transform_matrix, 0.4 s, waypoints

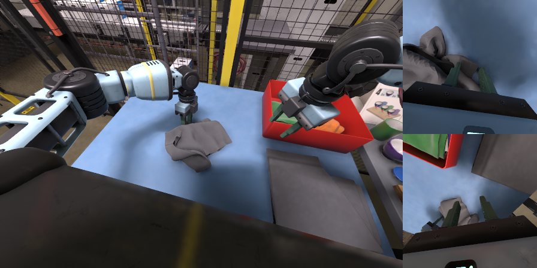R 478 -141 198, 10 10 -99, -81 -58 -14, 45. L 561 185 18, -20 3 -98, 96 -19 -20, 41. Base. Head 14 54. Camera 185 18 499, 56 14 -81, 25 -97 0
right matrix: 0.583 -0.806 0.101 0.478 -0.812 -0.575 0.100 -0.141 -0.023 -0.140 -0.990 0.198; gripper: 0.045
left matrix: 0.195 0.960 -0.203 0.561 0.981 -0.193 0.027 0.185 -0.013 -0.204 -0.979 0.018; gripper: 0.041
base: 0.000 0.000 0.000
head: 0.251 0.951

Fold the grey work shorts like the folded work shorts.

right matrix: 0.583 -0.806 0.100 0.478 -0.812 -0.575 0.100 -0.141 -0.023 -0.140 -0.990 0.197
left matrix: 0.195 0.960 -0.201 0.559 0.981 -0.194 0.027 0.186 -0.013 -0.203 -0.979 0.017; gripper: 0.024
